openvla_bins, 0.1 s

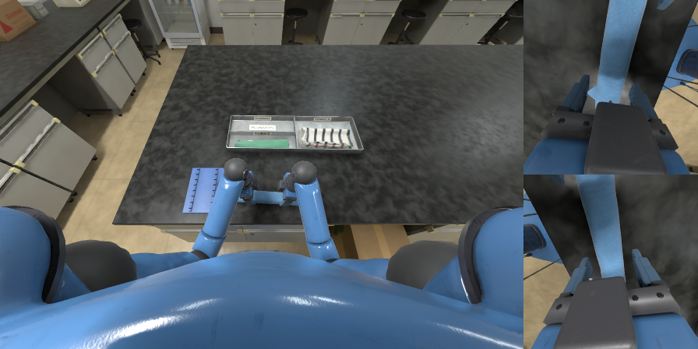R 93 86 743, -17 40 90, 5 -91 42, 75. L -41 79 746, 17 42 89, -5 91 -42, 75. Base. Head 0 60. Camera 1519, 0 -50 -87

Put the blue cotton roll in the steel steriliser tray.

128 130 131 126 130 128 203 128 130 131 126 126 129 202 128 128 128 128 128
